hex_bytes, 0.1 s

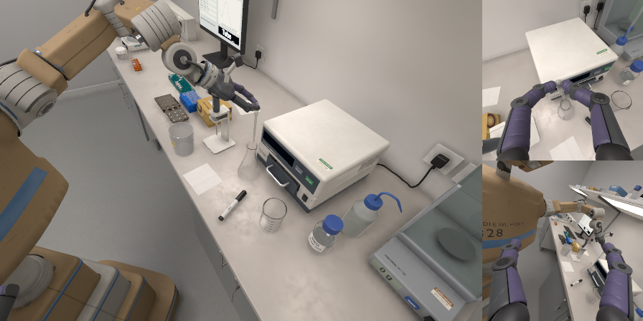R -225 236 13, -28 7 96, 86 -42 28, 126, tips 0 -74 146, 0 74 147. L 62 374 554, 79 59 18, 20 2 -98, 8, tips 0 7 146, 0 -18 147. Camera 679, 5 74 67, 100 -6 0

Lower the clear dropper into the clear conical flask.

7FE8017FC8008008000008008008008008008007C181C8428257EB82DFFF800800800800800800
